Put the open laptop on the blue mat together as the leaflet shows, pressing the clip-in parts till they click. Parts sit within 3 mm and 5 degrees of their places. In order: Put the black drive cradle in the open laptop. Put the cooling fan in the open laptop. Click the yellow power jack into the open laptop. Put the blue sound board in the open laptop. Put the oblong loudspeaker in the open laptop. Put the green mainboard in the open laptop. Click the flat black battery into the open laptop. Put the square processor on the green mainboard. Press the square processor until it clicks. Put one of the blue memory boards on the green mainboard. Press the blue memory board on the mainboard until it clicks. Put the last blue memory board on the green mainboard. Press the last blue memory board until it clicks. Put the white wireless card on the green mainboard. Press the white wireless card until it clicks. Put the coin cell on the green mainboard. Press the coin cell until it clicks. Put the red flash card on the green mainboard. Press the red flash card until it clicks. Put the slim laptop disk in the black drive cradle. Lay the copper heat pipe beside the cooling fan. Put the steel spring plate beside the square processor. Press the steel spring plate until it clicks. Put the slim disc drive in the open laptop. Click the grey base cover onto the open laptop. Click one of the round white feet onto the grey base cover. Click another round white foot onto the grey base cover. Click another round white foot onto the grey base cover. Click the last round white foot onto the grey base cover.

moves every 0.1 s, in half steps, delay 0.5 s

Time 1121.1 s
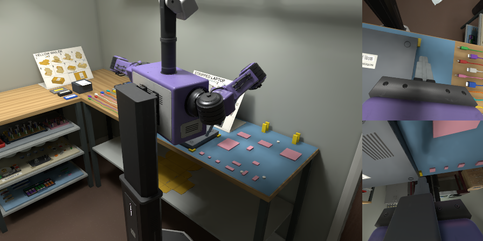C527 R538689586458583463570504429000e581592543 L469690651460583460428499570000e418611648

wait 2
R520502474506482494528
R539504444512464488500e513468478
R562504418522440483500e520448461
R570506407529424482500e524442451 L501498498
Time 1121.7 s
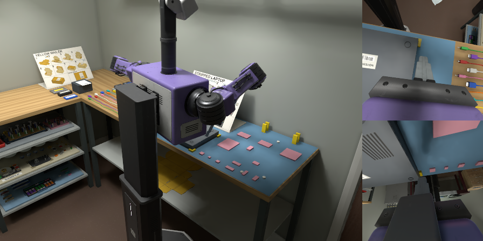C527 R538689586458583463570504429000e581592543 L469690650460583460428499570000e418611648

R572506408535412483500e525436441
R569506413539408485500e529442431
R566504418540408491500e538454415
R562504421540408498500
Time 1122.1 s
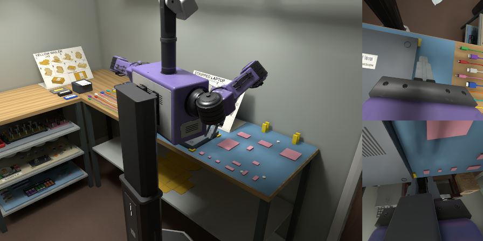C527 R542690580466586461579503439028e581589542 L469690651460582460428500570000e418611648

R560504421539410504500
R557504418539410509500
R560504410538410515500e555516303
R561504404534416517500e538536272
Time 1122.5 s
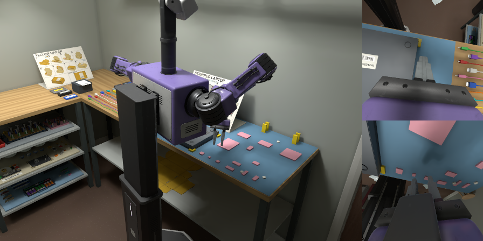C527 R555691564494596471599502488028e586579532 L469690650460583460428499570000e418611648

R554508411524438514500
R543510426514464508500
R526508455
hold
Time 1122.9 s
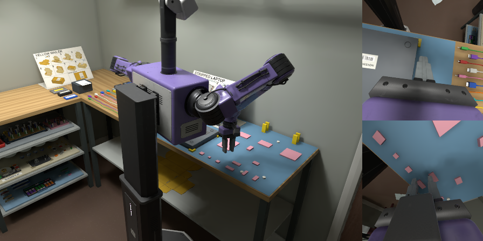C527 R565691550501600495590502543028e595574510 L469690650460583460428500570000e418611648

hold
hold
hold
hold
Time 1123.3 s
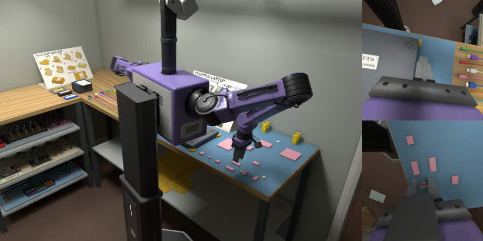C527 R575693534491599509569499573028e599580471 L470689650460583460428499570000e418611648

hold
hold
R500500500
hold
